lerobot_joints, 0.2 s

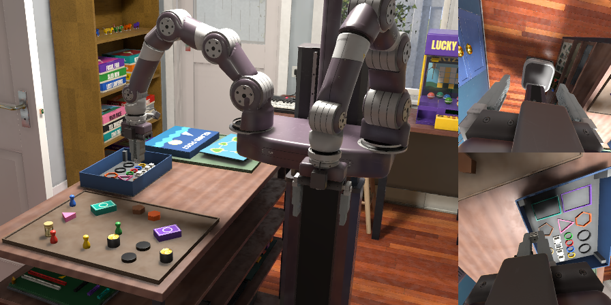R joints 93 39 21 92 1 28 -88, 41 -602 114, 1 0 -100, -10 -99 -1, 15. L joints -14 16 22 108 0 34 14, 400 104 213, 0 0 -100, 0 -100 0, 94. Torso joints 796. Base. Camera 1451 322 738, -87 -36 -34, -39 92 2
{"right_j1.pos": 92.9, "right_j2.pos": 39.2, "right_j3.pos": 20.7, "right_j4.pos": 92.1, "right_j5.pos": 1.0, "right_j6.pos": 28.1, "right_j7.pos": -88.0, "right_grip.pos": 16, "left_j1.pos": -13.7, "left_j2.pos": 16.4, "left_j3.pos": 22.5, "left_j4.pos": 107.6, "left_j5.pos": 0.2, "left_j6.pos": 33.7, "left_j7.pos": 13.5, "left_grip.pos": 100, "t1.pos": 795.7, "forward.pos": 0.0, "left.pos": 0.0, "turn_left.pos": 0.0}

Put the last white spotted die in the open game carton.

{"right_j1.pos": 99.7, "right_j2.pos": 44.2, "right_j3.pos": 18.2, "right_j4.pos": 85.3, "right_j5.pos": 0.0, "right_j6.pos": 32.1, "right_j7.pos": -97.3, "right_grip.pos": 0, "left_j1.pos": -13.7, "left_j2.pos": 16.3, "left_j3.pos": 22.5, "left_j4.pos": 107.6, "left_j5.pos": 0.1, "left_j6.pos": 33.6, "left_j7.pos": 13.7, "left_grip.pos": 100, "t1.pos": 795.7, "forward.pos": 0.0, "left.pos": 0.0, "turn_left.pos": 0.0}
